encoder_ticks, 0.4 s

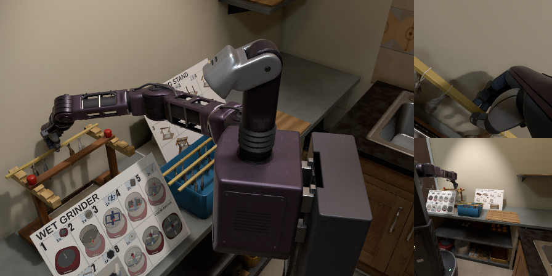R joints 77 41 -79 55 52 -61 53, 666 -351 255, -1 0 -100, 86 -52 0, 6, tips 12 29 104, 20 47 105, 6 47 105, -9 36 47, -18 35 43. Torso joints 802. Base. Camera 58 624 1079, 11 -79 -60, -99 -14 1
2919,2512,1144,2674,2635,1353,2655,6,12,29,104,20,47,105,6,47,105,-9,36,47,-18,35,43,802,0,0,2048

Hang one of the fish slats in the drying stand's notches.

2919,2512,1144,2674,2634,1353,2655,15,12,23,105,20,52,106,6,52,106,-9,35,47,-18,35,43,802,0,0,2048
